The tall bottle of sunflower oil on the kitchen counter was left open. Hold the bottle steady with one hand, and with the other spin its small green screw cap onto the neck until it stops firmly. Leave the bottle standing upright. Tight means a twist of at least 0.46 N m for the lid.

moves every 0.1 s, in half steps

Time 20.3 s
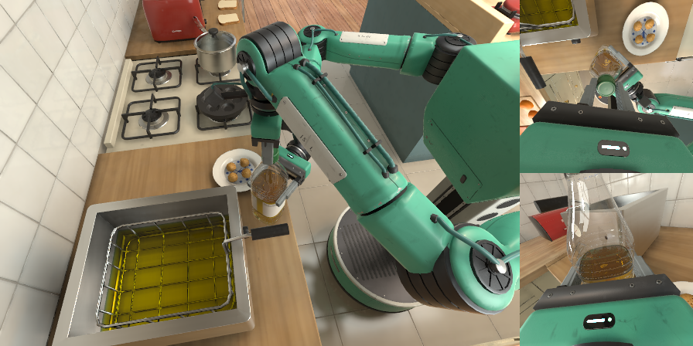C555 R498639330437514423423500563079e543618464 L503606336500600499514501599036e561587273

hold
hold
hold
hold
L504500501
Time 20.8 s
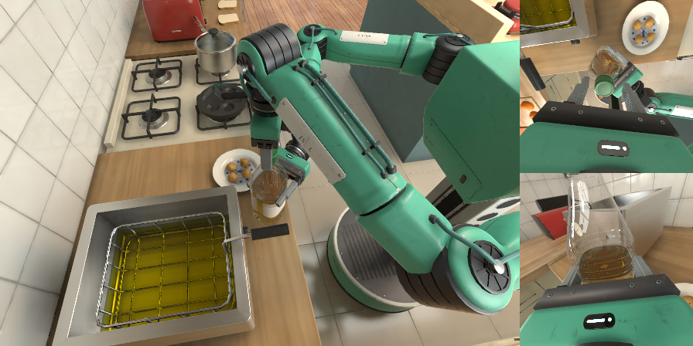C555 R498639330439514422421500561079e543617464 L503606336500600499515501599064e560587273

hold
hold
L504490501e501492504
L504476499e505470507
R502488500 L504456499e513450508
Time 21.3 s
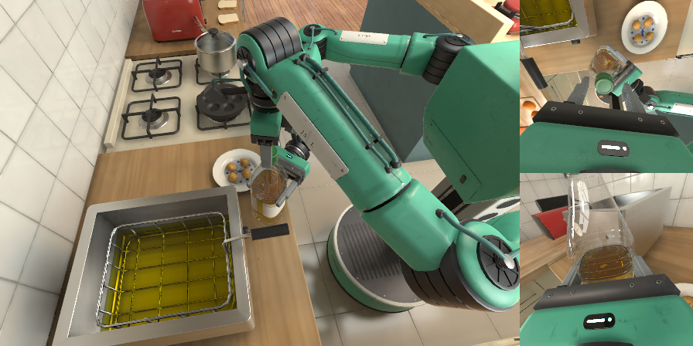C555 R498639330439514422421500561079e543617465 L503603336500600499516501599064e561584273

R500474502 L507438495e518432511
R495458503 L514426488e527420507
R489448506 L527420474e540414491
R480444513500500502500 L537422462e548418480
R468446521 L542428456e551430472
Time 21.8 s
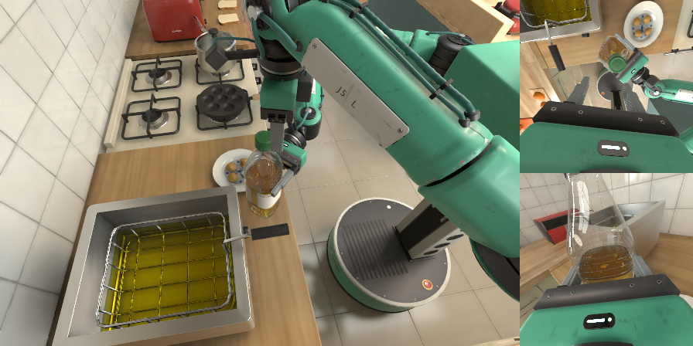C555 R494628332440514422421500561079e543609466 L508585330500600499517501599064e570563272

R454454531 L540440458502500500500e543446473
R440466541 L535450463e532466477
R431478549 L529460473e521480485
R424490554 L522470479e514486492
R422492554 L514482488e509488497
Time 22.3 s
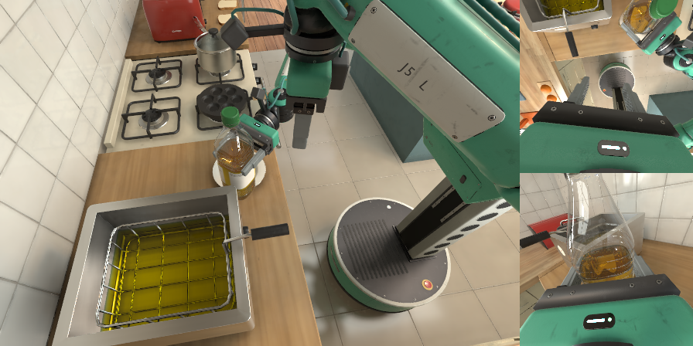C555 R476623343440513421421500561079e546603471 L515574323500600500517500599064e580553265

R421496549 L509490493
R418494543
R416494530
R413496520
R413498509
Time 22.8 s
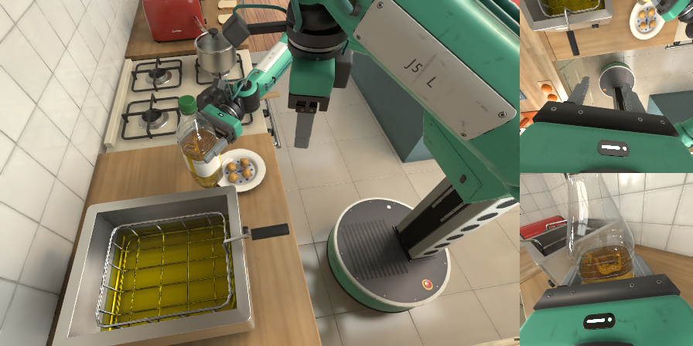C555 R455623352440513421421500561079e545603469 L516573323500600500517500599064e581552265

R419506498
R426516493
R441526492
R456536495
R472540497
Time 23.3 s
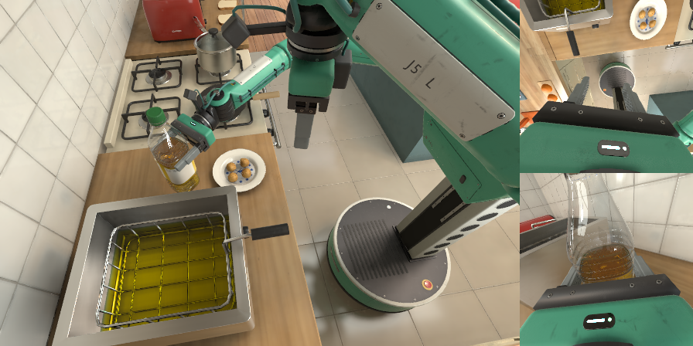C555 R436629350440513421421500561079e540609456 L515574322500600500517500599064e581552265

R484540499
R494534499
R498524500
R500514502
R502504500
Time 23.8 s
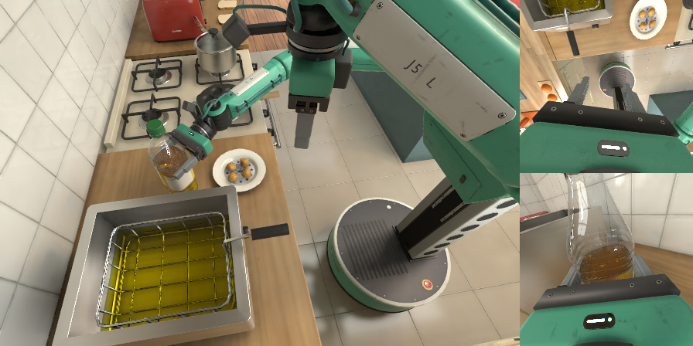C555 R433638351439513422421500561079e539618453 L516573323500600500517500599064e581552265

hold
R504498499
hold
hold
R504494501
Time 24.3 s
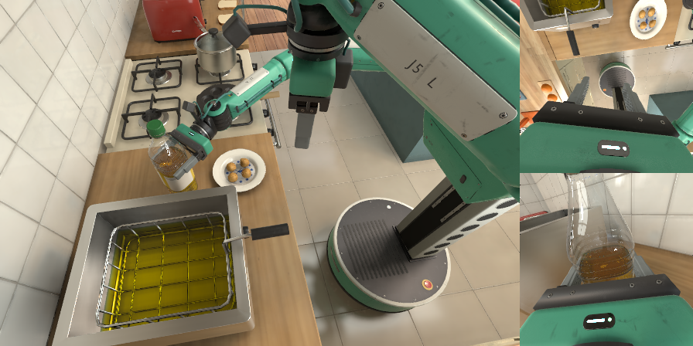C555 R433638351439513422421500561079e539618452 L516573322500600500517500599064e581552265

hold
hold
L504498501
hold
hold
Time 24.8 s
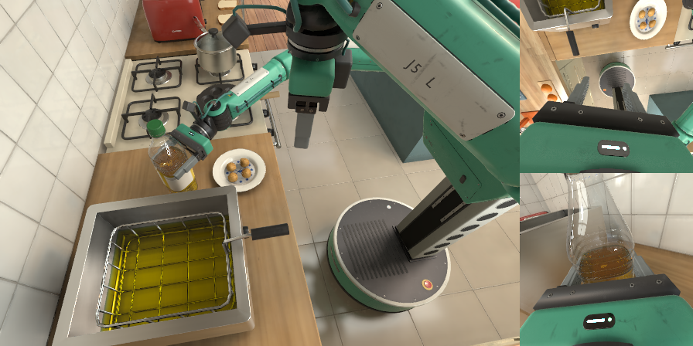C555 R433638351439513422421500561079e539618453 L516574323500600500517500599064e581552265

hold
hold
hold
hold
hold
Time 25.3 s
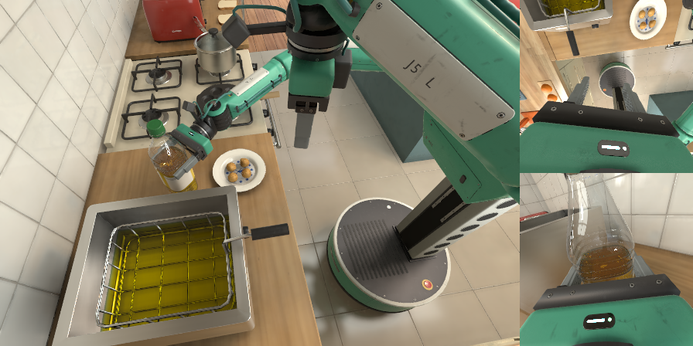C555 R433638351439513422421500561079e539618453 L516574323500600500517500599064e581552265

hold
R504496499500500500527
hold
hold
hold
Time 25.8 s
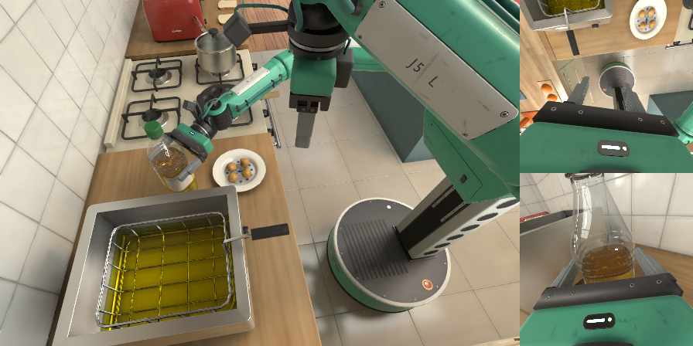C555 R433638351439513422421500561106e539617453 L516573323500600500517500599064e581552265

R502502500
R510500510
R520498524
R534494540
R544490552
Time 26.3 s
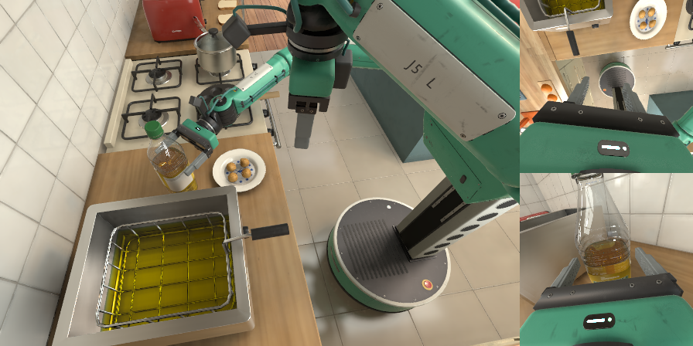C555 R438638357439513422421500561106e541617459 L516574323500600500517500599064e580552265

R551486559
R554486564
R549488557
R543490548
R533492534
